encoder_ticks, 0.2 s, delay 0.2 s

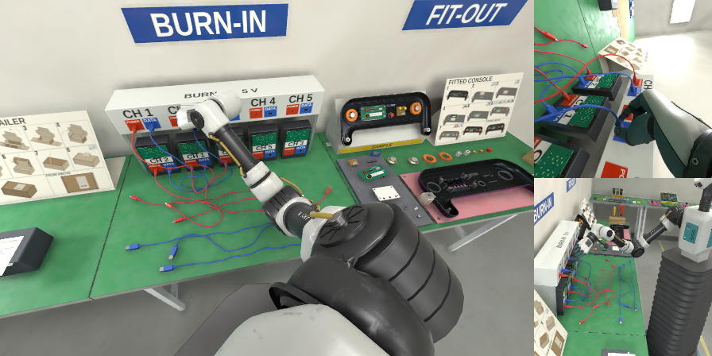R joints 32 23 96 32 -68 -66, 639 -361 240, 61 -40 -69, 58 81 5, 3, tips 15 35 125, 16 60 126, 7 45 63, -10 43 56, -22 42 51. Torso joints 370. Base. Head -49 49. Camera 54 -64 688, 42 -49 -76, -75 -66 2
2412,2309,3138,2417,1274,1300,3,15,35,125,16,60,126,7,45,63,-10,43,56,-22,42,51,370,0,0,2048,1493,2601

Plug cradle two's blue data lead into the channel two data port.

2434,2320,3100,2450,1281,1272,0,17,44,122,17,52,123,7,45,64,-11,42,56,-22,42,51,370,0,0,2048,1494,2601
